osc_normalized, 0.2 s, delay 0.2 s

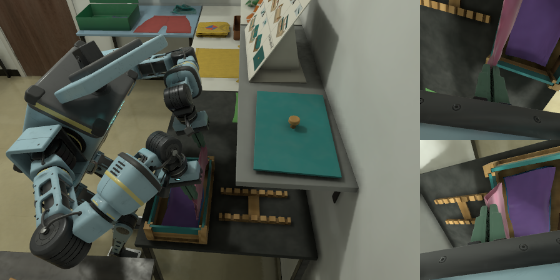R 518 -286 198, 29 1 -96, -96 -5 -29, 2. L 508 -69 199, 29 2 -96, -95 -4 -29, 2. Base. Camera 657 -771 910, -12 71 -70, 99 14 -3

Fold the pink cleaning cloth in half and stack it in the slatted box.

[0.004, -0.004, -0.111, 0.006, 0.010, 0.003, 0.97, 0.001, 0.000, -0.112, 0.010, 0.013, -0.001, 0.99, 0.000, 0.000, 0.000]
